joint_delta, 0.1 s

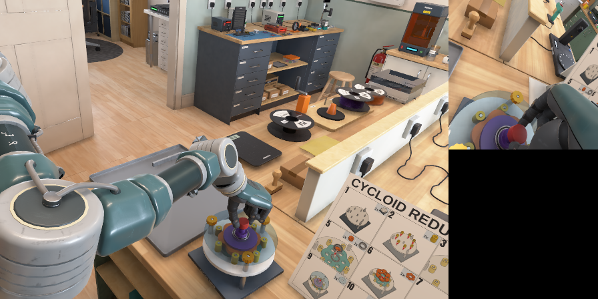R joints 107 101 -119 117 -126 53 -132, 427 -453 145, 0 0 -100, 94 -33 0, 11, tips 15 28 124, 15 62 125, 7 45 63, -10 43 56, -22 42 51. Torso joints 772. Base. Camera -46 -775 659, 65 56 -51, 70 -70 12

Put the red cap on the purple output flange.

R498499497497497495502489t502517495i503484495m500500500r500500500l501499501 B500500500
